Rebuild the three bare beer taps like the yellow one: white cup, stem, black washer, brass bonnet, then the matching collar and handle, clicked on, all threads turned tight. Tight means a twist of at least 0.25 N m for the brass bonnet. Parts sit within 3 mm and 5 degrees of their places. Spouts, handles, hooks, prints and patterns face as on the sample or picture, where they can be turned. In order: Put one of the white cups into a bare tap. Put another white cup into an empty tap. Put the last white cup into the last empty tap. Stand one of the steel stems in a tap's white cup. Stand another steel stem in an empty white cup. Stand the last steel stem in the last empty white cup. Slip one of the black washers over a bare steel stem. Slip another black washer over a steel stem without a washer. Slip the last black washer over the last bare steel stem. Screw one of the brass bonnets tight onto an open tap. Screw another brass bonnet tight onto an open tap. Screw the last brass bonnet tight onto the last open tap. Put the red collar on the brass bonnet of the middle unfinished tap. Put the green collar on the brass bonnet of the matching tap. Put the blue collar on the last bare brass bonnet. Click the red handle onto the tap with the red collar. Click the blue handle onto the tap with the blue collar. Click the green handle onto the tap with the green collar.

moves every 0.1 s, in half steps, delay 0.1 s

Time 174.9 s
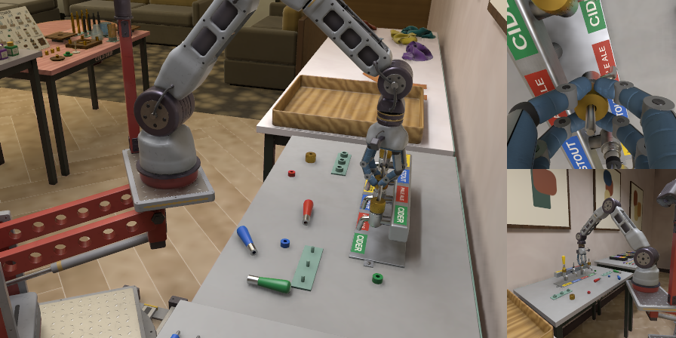C526 R581639524500600501416500554001t520493644i518510645m482510645r482489645e506523545

hold
hold
R500502500500546500500t498514492i500475486m500476486r500525486
R500502500500592500500t498513493i500477487m500478488r500523487
R500502500500608500500t498512494i500478489m500479489r500522489
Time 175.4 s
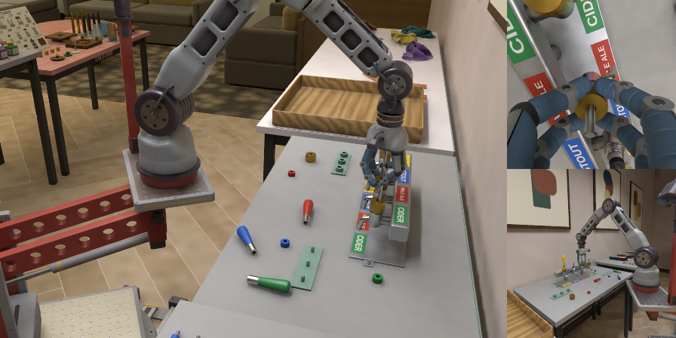C526 R581639524500600501431500572001t520493644i518510645m482510645r482489645e506523545

R500502500500608500500i500479489m500480489r500521489
R500502500500610500500t498511495i500480490m500481490r500520490
R500502500500610500500
R500502500500610500500i500481490
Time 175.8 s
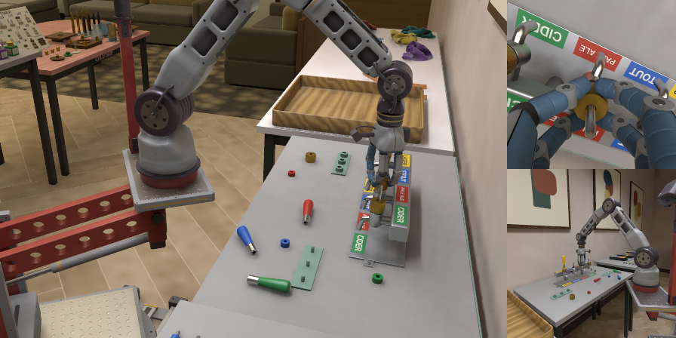C526 R581639524501600500506500600002t520492645i518510645m482510645r482489645e506523545

R500502500500610500500t498511495m500482491
R498502501500610500500
R498502499502610499500t498510495i500481491r500519491
R498502499502608499500
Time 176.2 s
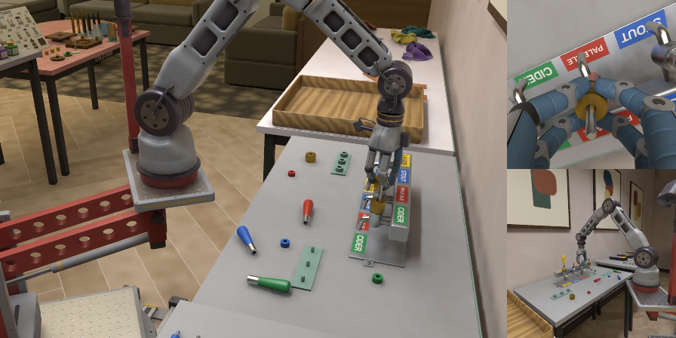C526 R581639524500600499577500563002t520492645i518510645m482510645r482489645e506523545

R498502501502608501500
R498502501502610501500
R498502501500610500500
R498502501500610500500
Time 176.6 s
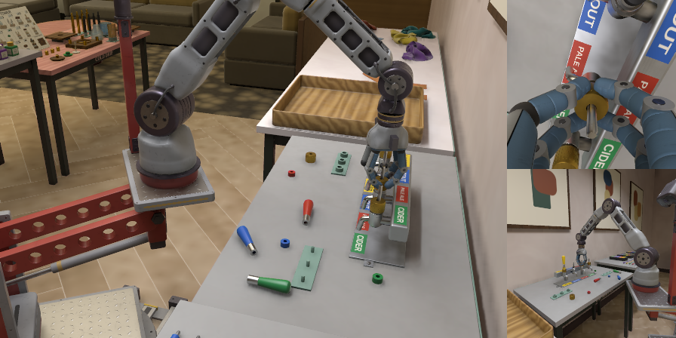C526 R581640524500600500599500486002t520492645i518510645m482510645r482489645e506523545

R498502501502610499500
R498502501502610499500
R498502501502610499500
R500502500502610499500
